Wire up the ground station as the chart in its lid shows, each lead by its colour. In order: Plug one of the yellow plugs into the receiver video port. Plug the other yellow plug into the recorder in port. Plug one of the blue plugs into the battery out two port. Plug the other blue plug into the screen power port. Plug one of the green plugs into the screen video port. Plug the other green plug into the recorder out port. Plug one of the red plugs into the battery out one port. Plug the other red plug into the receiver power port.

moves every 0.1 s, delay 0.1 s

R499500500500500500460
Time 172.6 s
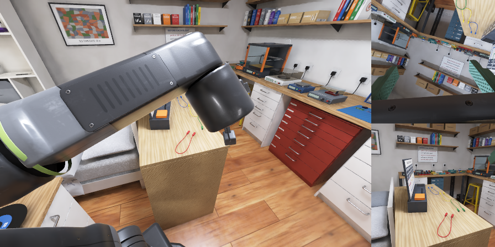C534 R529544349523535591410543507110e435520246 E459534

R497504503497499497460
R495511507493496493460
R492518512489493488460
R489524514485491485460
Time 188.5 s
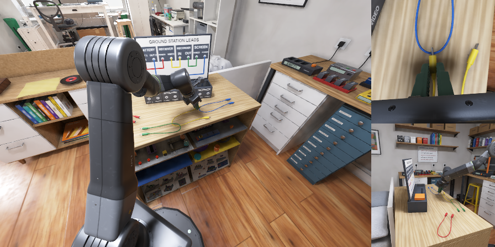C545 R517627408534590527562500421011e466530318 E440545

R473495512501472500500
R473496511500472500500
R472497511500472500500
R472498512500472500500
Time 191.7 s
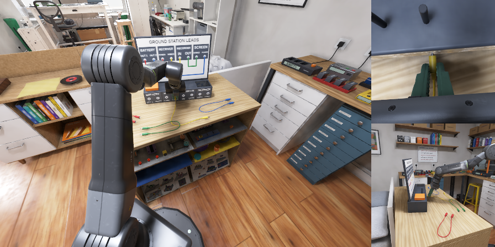C545 R485626431493592539599500517011e462536327 E440545

R498499507
hold
hold
R499499503
R499499499
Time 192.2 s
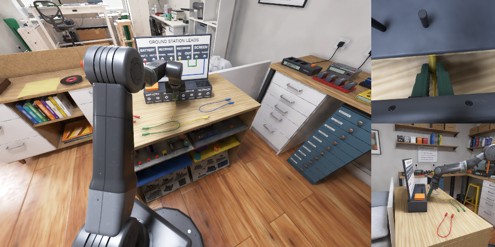C545 R485626431493592538599500517011e462536327 E440545

R499499498
hold
hold
R499498498500500501524
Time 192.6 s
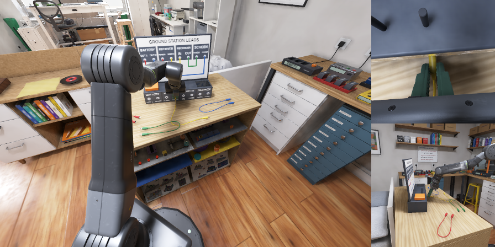C545 R485626430494591540599499517011e462535326 E440545

hold
hold
hold
hold
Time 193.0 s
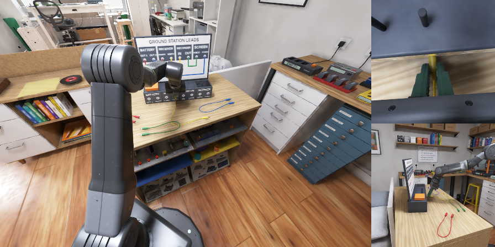C545 R485626430493591540599500517030e462535325 E440545

hold
R500495498501501500500
R501486496501503500500
R504480491502508500500
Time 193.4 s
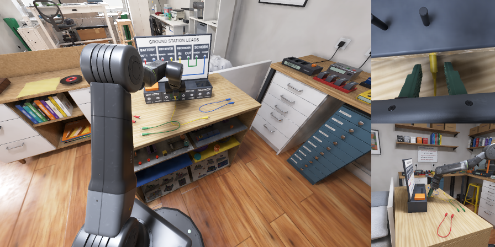C545 R485624430493591541599500516035e462533324 E440545

R508480487503513500500
R513485483504518500500
R518494481504522499500
R521501479504525499500
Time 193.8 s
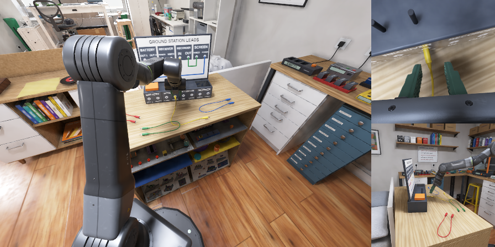C545 R490617424503589545600500494035e461527316 E440545

R522504477505527499500
R523504477505527498500
R522504477505527497500
R522504477505527497500
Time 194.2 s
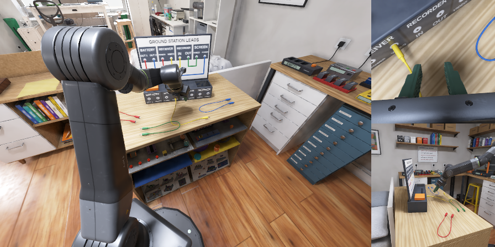C545 R500619415523586546590500456035e460524311 E440545

R522504476504527497500
R523504475504527496500
R523503475504527496500
R522503474504527496500
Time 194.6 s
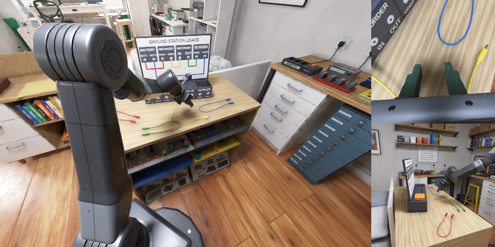C545 R510621404545581538565500424035e461523309 E440545

R521504474503526495500
R519504477502524495500
R516503480501520496500
R511501486501514497500
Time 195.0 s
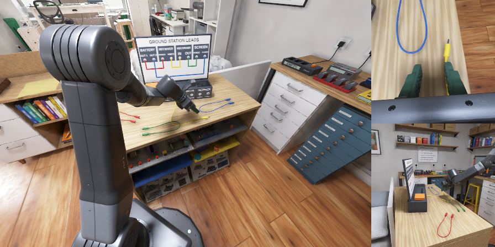C545 R519623395561577521533500406035e462525312 E440545

hold
hold
hold
hold
R505506500500501500500
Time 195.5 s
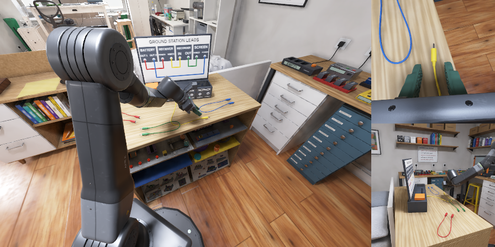C545 R521623392564575516525500403035e462525312 E440545

R511513501500502500500
R514517502500502500500
R514517503500502500500
R513515503
